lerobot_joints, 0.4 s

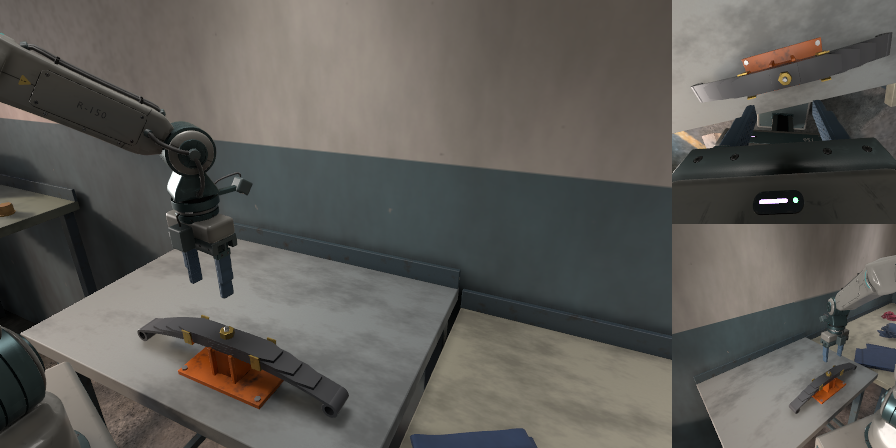R joints -110 14 -113 130 16 57 158, 373 30 205, 0 0 -100, 16 -99 0, 70. Torso joints 517. Base. Camera 111 -562 575, 62 67 -41, 72 -69 -3
{"j1.pos": -109.9, "j2.pos": 14.5, "j3.pos": -112.9, "j4.pos": 129.9, "j5.pos": 15.7, "j6.pos": 56.8, "j7.pos": 158.2, "grip.pos": 64, "t1.pos": 517.3, "forward.pos": 0.0, "left.pos": 0.0, "turn_left.pos": 0.0}

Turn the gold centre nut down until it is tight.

{"j1.pos": -111.1, "j2.pos": 16.5, "j3.pos": -115.5, "j4.pos": 129.1, "j5.pos": 17.1, "j6.pos": 59.2, "j7.pos": 156.3, "grip.pos": 64, "t1.pos": 517.3, "forward.pos": 0.0, "left.pos": 0.0, "turn_left.pos": 0.0}
